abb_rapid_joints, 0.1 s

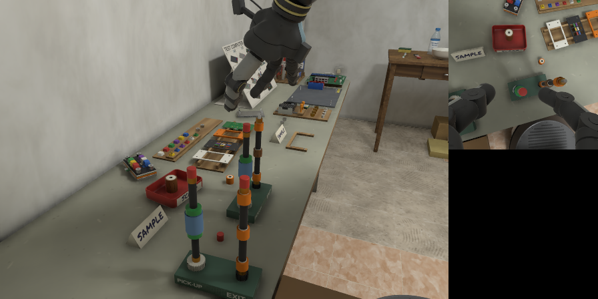R joints -65 42 -26 135 40 -12 101, 518 260 306, 47 -11 -88, -8 -99 8, 57, tips 0 -50 176, 30 125 157, 0 31 178, -30 125 157. Torso joints 778. Camera 180 830 499, 51 -74 -43, -82 -57 0
MoveAbsJ [-65.4,42.0,-26.4,135.2,40.0,-11.6,100.8], vmax, fine, tool0;
g_MoveTo 56.9;
Set_thumb [0.0,-49.7,175.9];
Set_index [30.3,124.6,157.1];
Set_middle [0.0,30.5,178.1];
Set_ring [-30.3,124.8,157.0];
Set_torso [777.6];

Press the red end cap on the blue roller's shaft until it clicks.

MoveAbsJ [-57.2,39.4,-22.7,132.5,33.4,-2.3,96.2], vmax, fine, tool0;
g_MoveTo 38.3;
Set_thumb [0.0,-38.1,175.9];
Set_index [30.3,124.7,157.3];
Set_middle [0.0,22.6,178.1];
Set_ring [-30.3,124.7,157.1];
